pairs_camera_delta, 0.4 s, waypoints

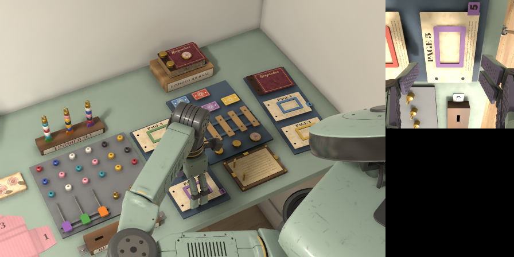R -9 146 1601, -2 67 74, 47 66 -59, 91. Base. Camera 1328, 2 -67 -74

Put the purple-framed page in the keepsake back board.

position x=-2 y=+12 z=+14 rotation rx=+0.0 ry=-0.3 rz=-0.4 | base forward=+0 left=+0 turn_left=+0.0
